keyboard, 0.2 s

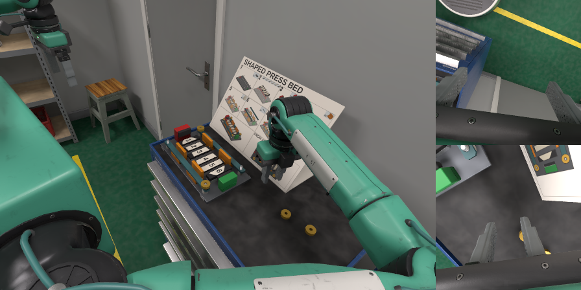R 174 496 461, -1 100 -1, 95 1 31, 34. L -428 318 665, 0 100 0, -73 0 69, 110. Base. Camera 593, 3 64 76, 100 -5 0

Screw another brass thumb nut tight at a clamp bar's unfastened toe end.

R> d26 f13 s35 q18
